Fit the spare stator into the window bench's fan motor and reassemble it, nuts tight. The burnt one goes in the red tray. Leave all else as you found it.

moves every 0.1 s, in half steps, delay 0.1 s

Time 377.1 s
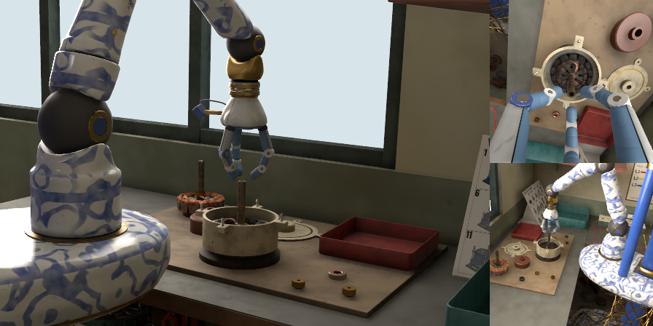C511 R501574601500600500568500573031t500476646i520512646m480512646e456462555

R500538500m498501501
R500534500
R500528500
R500520500
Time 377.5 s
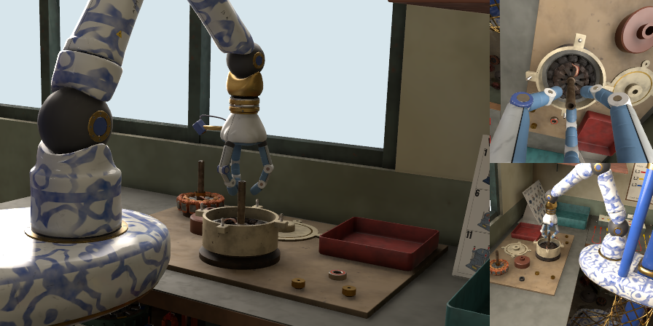C511 R501581601500600500568500573034t500475646i522512646m478512647e459464558

hold
hold
hold
R501500498t500504501i496498501m505497500
R501500498500498500500
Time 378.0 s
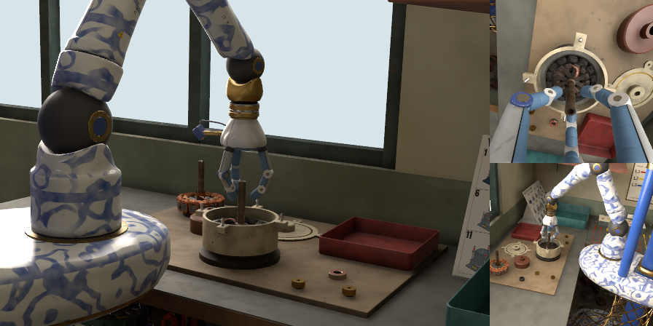C511 R501582601500600500568500573034t500475646i522512646m478512647e459464559

R501500498500500500500t500505500i496498500m505497500
Rt500506500i495497500m505497500
Rt500506500i495497500m505497500
Rt500506500i495497500m505497500
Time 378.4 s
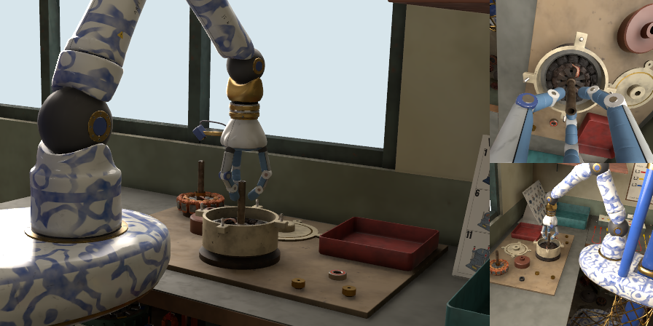C511 R501582601500600500568500573020t500482647i516509647m485509647e459464559

Rt500506500i495497500m505497500
Rt500501499i495497499m505497499
Rt500502499i498499499m502499499
R500500500t500512494i487493492m514492492
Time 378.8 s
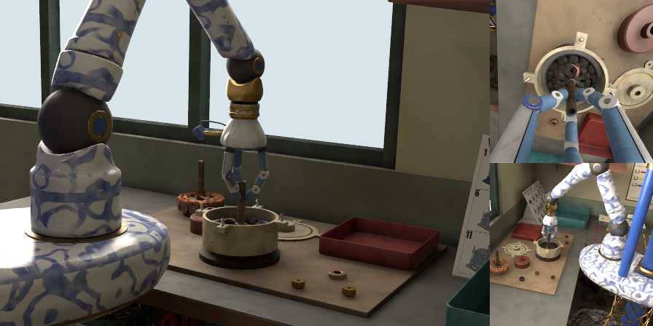C511 R501582601500600500568500573012t500485647i512507647m489507647e459464559

Rt500522488i476486483m524486482
Rt500528482i469482474m532482473
R500496500
R500492500t500526484
R500488500
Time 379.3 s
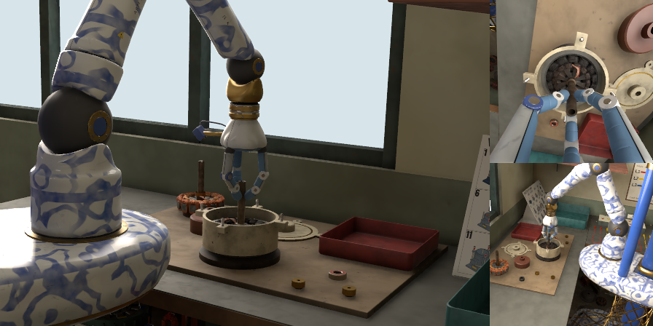C511 R501582601500600500568500573008t500488646i511507646m490506646e459464559

R500486500
R500484500
R500482500
R500480500
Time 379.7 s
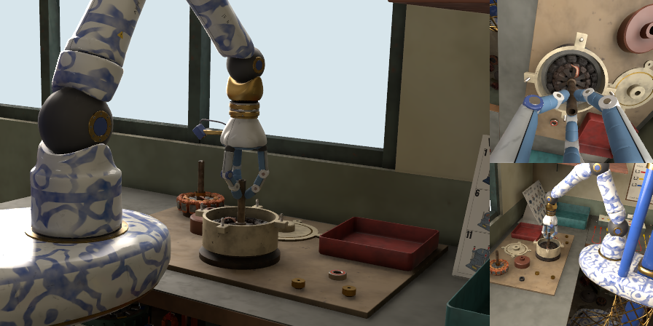C511 R501581601500600500568500573008t500488646i511506646m491507646e459464558

R500478500
R498476499m529480474
hold
R500492500
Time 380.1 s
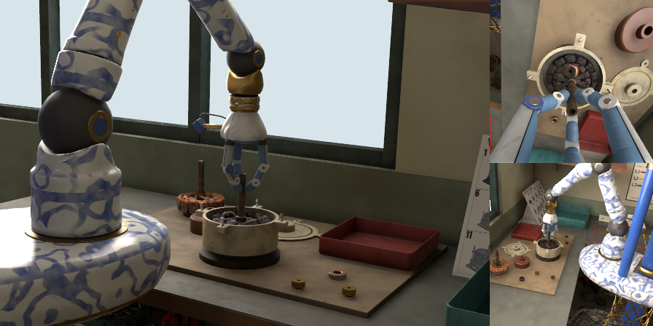C511 R501578601500600500568500573008t500488646i511506646m491507646e457463556

hold
R501494498
R501484498
R500472500
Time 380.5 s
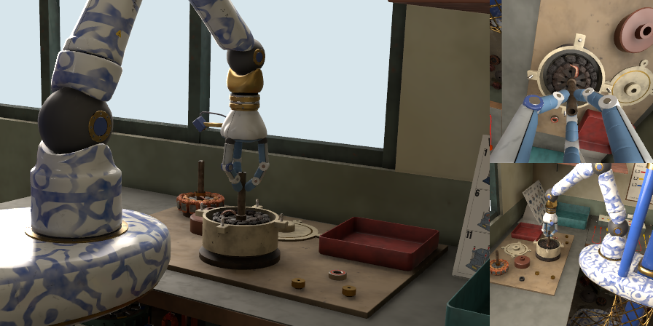C511 R501578601500600500568500573008t500488646i511506646m491507646e457463556

R498456499
R498446499
R499440497
R503442499
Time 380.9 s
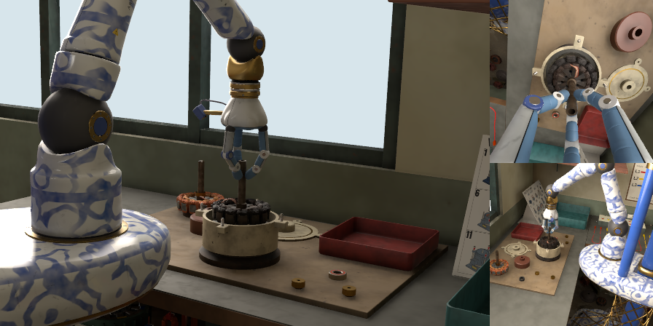C511 R501569601500600500568500573008t500488646i511506646m491507646e454460552

R517452502
R533466507
R553476511
R567482514
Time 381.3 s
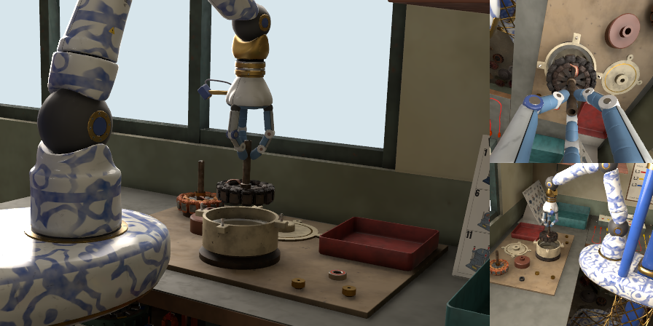C511 R505561602500600500568500573008t500488646i511506646m491507646e456461552

R583488516
R593494517
R599500520
R600504521
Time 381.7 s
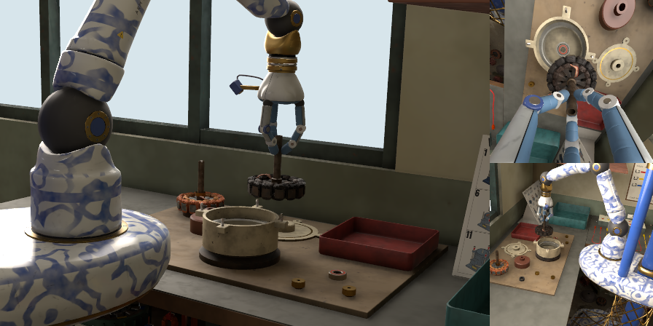C511 R524560606499600500568501573008t500488646i511506646m491507646e467468560

R599510520
R597514519
R595520518i469483475m529479474
R592524519
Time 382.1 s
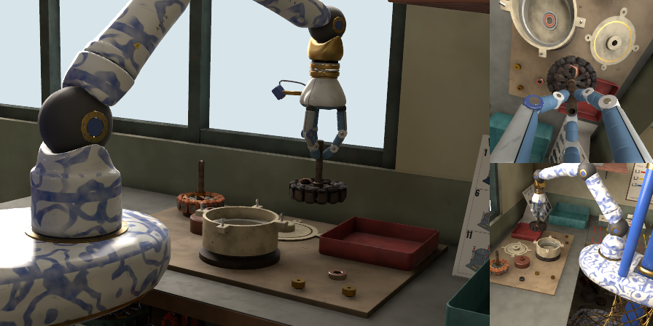C511 R545563610499600500568501574008t500488646i511506646m491507646e482481567

R589528517
R581530515
R567530514
R552528513
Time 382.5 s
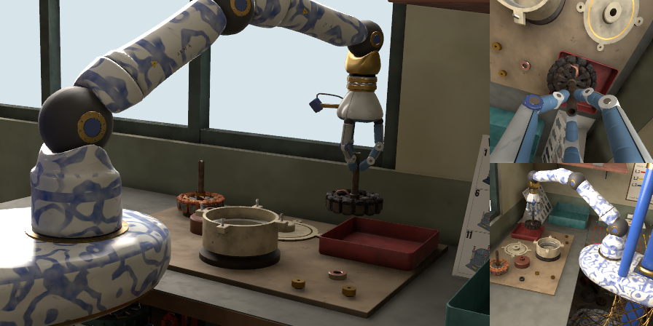C511 R563570613499600499568501574008t500488646i511506646m490506646e496500572

R536524509
R522518505
R511508501
hold
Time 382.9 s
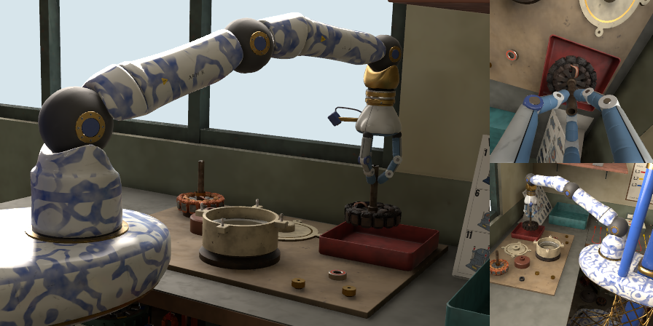C511 R570576615500600500568500574008t500488646i511506646m490506646e501511573

R498494499
hold
hold
R500502500
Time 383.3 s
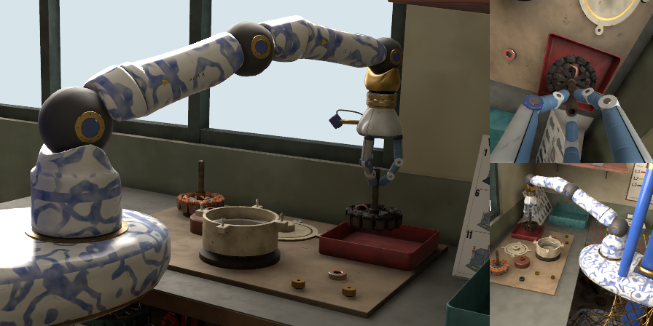C511 R570576615500600500568500574008t500488646i511506646m490506646e501510572

R499514502
R499524502
R497530501i469484475m528478474
R498530499
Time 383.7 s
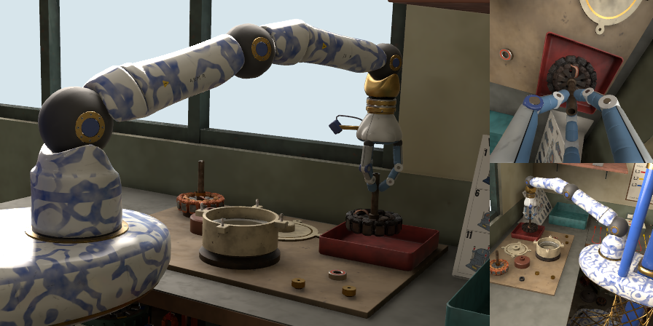C511 R570581616500600500568500574008t500488646i511506646m490506646e501512573

R498528499
R500518500
R498512499
hold
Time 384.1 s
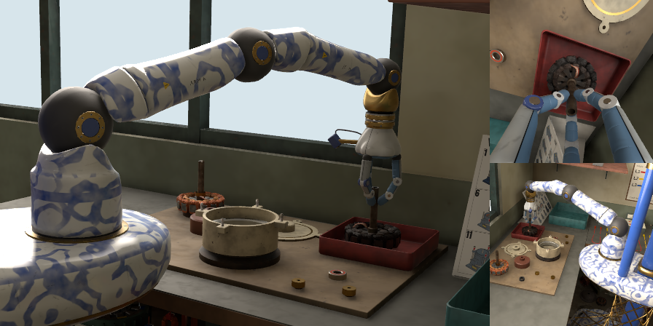C511 R570587616500600500568500574008t500488646i511506646m490506646e501513573

R498496499
hold
hold
R500498500
R500500500
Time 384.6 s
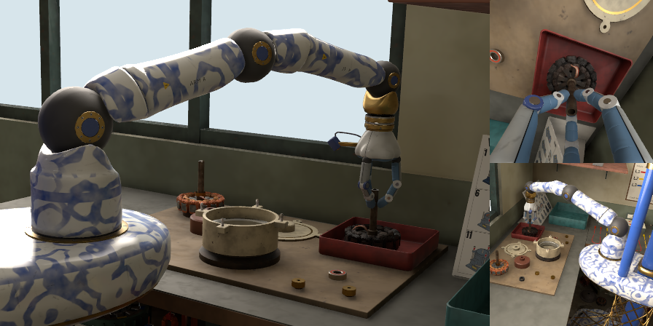C511 R570588616500600500568500574008t500488646i511506646m490506646e501513574

hold
hold
R498502499500502500500t500513493i483491489m516488489
R498500499t500499500i499500500m501500500
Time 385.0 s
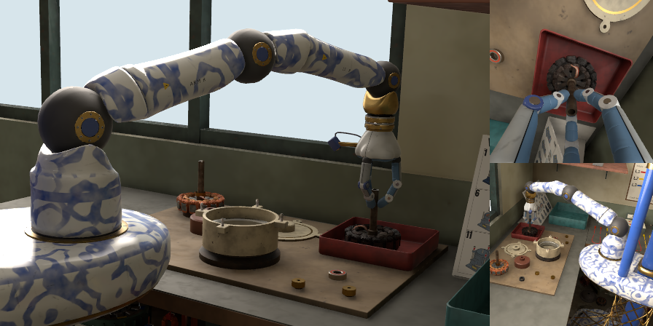C511 R570588616500600500568500573009t500488646i511506646m490506646e501513573

R500500500500502500500i501500500m499500500
R500500500500504500500t500499500i501501500m499500500
Rt500499499i501501499m499500499
Rt500498499i502501499m498501499
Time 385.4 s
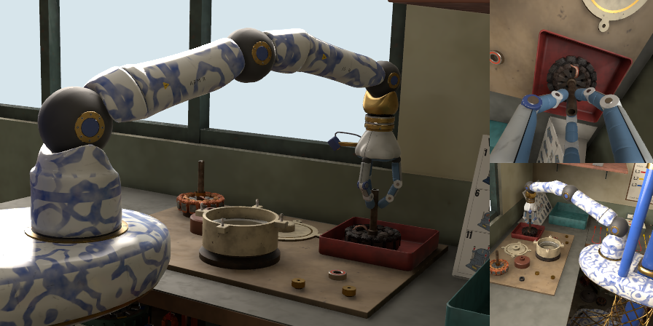C511 R570588615500600500570500572014t500485647i513508647m488507647e501513574

R500496500500502500500t500492500i507504500m492504500
R500490500t500490500i509505500m488506499
R500474500i506504501m491505500
R500462500m496502500
